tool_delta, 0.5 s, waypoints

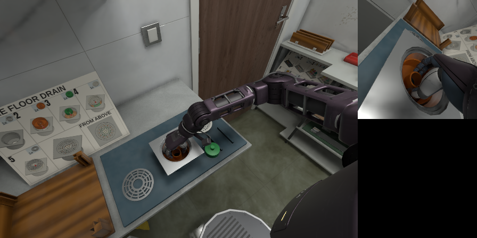R -58 570 297, -1 100 0, -96 -1 -30, 38, tips 12 13 105, 20 64 105, 5 63 105, -9 36 47, -19 35 43. Base. Camera 1512, -7 77 63, 100 9 0

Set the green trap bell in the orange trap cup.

R500497438500500499496t500506500i500495500m500498500r501498509l501497508 B500500500
